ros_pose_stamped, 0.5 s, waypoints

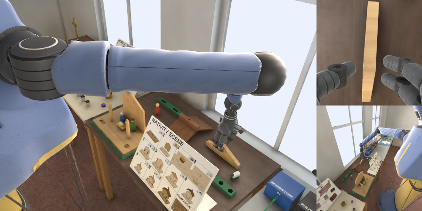R 758 -492 87, 0 0 -100, -97 24 0, 40, tips 0 -32 177, 15 31 178, -15 31 178. Base. Camera -199 -813 1048, 63 50 -60, 61 -79 -1
pose: {position: {x: 0.7576, y: -0.4917, z: 0.0868}, orientation: {x: -0.617, y: 0.787, z: 0.000, w: 0.002}}
gripper: {position: 0.0401}
thumb: {thumb_x: 0.0000, thumb_y: -0.0321, thumb_z: 0.1765}
index: {index_x: 0.0152, index_y: 0.0305, index_z: 0.1777}
middle: {middle_x: -0.0152, middle_y: 0.0305, middle_z: 0.1781}
base: {forward: 0.0000, left: 0.0000, turn_left: 0.000}

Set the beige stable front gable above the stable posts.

pose: {position: {x: 0.7578, y: -0.4922, z: 0.0622}, orientation: {x: -0.618, y: 0.786, z: -0.002, w: 0.004}}
gripper: {position: 0.0404}
thumb: {thumb_x: 0.0000, thumb_y: -0.0324, thumb_z: 0.1765}
index: {index_x: 0.0152, index_y: 0.0306, index_z: 0.1777}
middle: {middle_x: -0.0152, middle_y: 0.0303, middle_z: 0.1780}
